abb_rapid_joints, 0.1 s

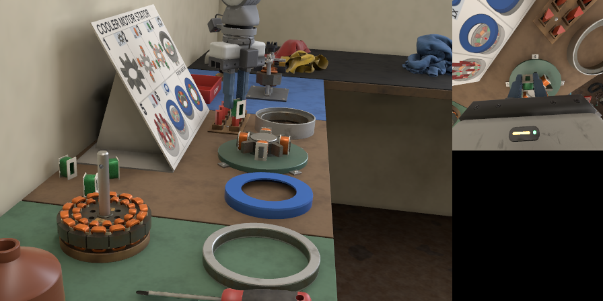R joints 31 42 89 1 49 18, 576 -307 104, 0 1 -100, -76 -65 -1, 22. Torso joints 481. Camera 581 747 382, 1 -94 -34, -100 -2 5
MoveAbsJ [31.0,42.2,88.9,0.6,49.0,17.8], vmax, fine, tool0;
g_MoveTo 22.1;
Set_torso [480.9];

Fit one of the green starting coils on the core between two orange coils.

MoveAbsJ [33.2,44.0,88.9,0.0,47.4,19.5], vmax, fine, tool0;
g_MoveTo 13.1;
